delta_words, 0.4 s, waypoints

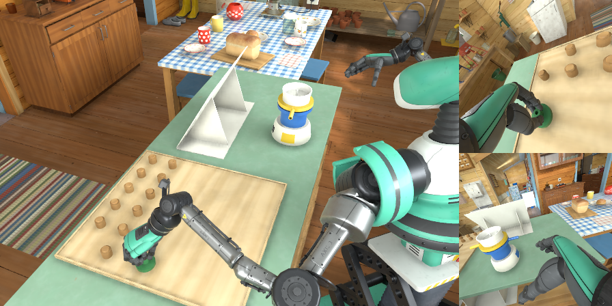R 506 656 1274, -57 65 -50, -68 -4 73, 96, tips 15 -12 123, 21 106 124, 4 106 125, -13 107 122, -28 104 102. L -231 820 575, 0 100 0, 97 0 26, 8, tips 16 -32 124, 24 -54 126, 6 -56 125, -10 -40 58, -21 -40 53. Base. Camera 858, 0 63 78, 100 0 0

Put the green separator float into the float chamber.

R right 0t500500500 L up 25 close 8t501484495i498508497m500508496r500499498l500499499 B500500500
